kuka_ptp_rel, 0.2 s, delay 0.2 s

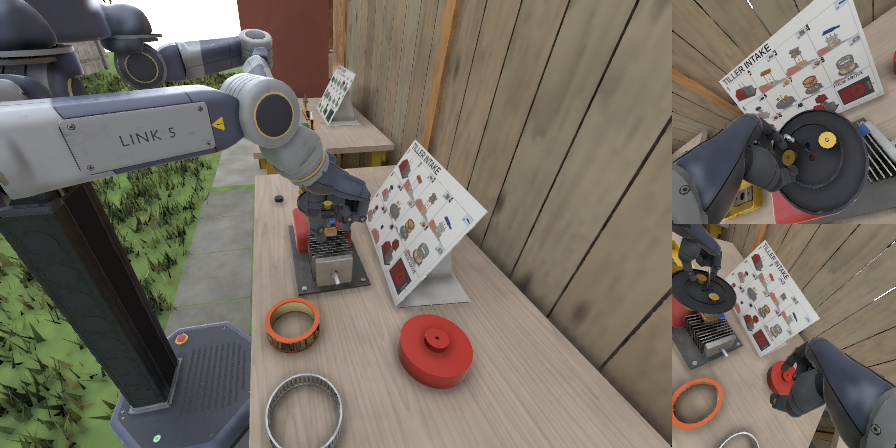R joints 81 93 -89 108 92 -53 3, 463 -290 321, 0 0 -100, 90 43 0, 22, tips 14 21 125, 16 72 125, 7 43 74, -10 41 66, -22 39 60. L joints 20 93 -110 100 50 -72 101, 502 46 222, 0 -1 -100, -99 -12 0, 16, tips 16 -26 124, 15 -69 125, 6 -43 72, -9 -40 64, -21 -40 57. Torso joints 632. Base. Camera 380 -688 606, 18 81 -56, 98 -20 1

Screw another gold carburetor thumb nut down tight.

R: PTP_REL {A1 0.01, A2 0.30, A3 0.37, A4 0.06, A5 0.33, A6 -0.25, A7 0.08}
R: GRIP(22.2)
L: PTP_REL {A1 -5.26, A2 -1.45, A3 2.23, A4 -7.92, A5 5.32, A6 -8.98, A7 11.22}
L: GRIP(8.7)
L: SET_thumb({thumb_x 0.5, thumb_y -3.5, thumb_z -0.1})
L: SET_index({index_x 0.0, index_y 2.9, index_z 0.0})
L: SET_ring({ring_x 0.3, ring_y -0.9, ring_z 0.6})
SET_torso({t1 -2.4})
